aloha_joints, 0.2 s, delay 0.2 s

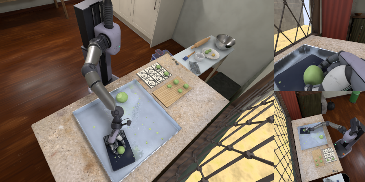R joints 110 62 43 56 52 43 -34, 598 -618 54, 73 -19 -66, -25 -97 0, 23, tips 12 14 105, 12 64 105, 5 36 62, -8 34 56. Torso joints 597. Base. Camera 701 -772 863, -24 54 -81, 85 52 10
[1.921, 1.076, 0.745, 0.981, 0.909, 0.758, -0.595, 0.29, 0.012, 0.014, 0.105, 0.012, 0.064, 0.105, 0.005, 0.036, 0.062, -0.008, 0.034, 0.056, 0.597, 0.000, 0.000, 0.000]

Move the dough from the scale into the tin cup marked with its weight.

[1.991, 1.088, 0.749, 0.999, 0.934, 0.800, -0.665, 0.24, 0.013, 0.017, 0.104, 0.013, 0.059, 0.104, 0.005, 0.036, 0.061, -0.008, 0.034, 0.055, 0.597, 0.000, 0.000, 0.000]
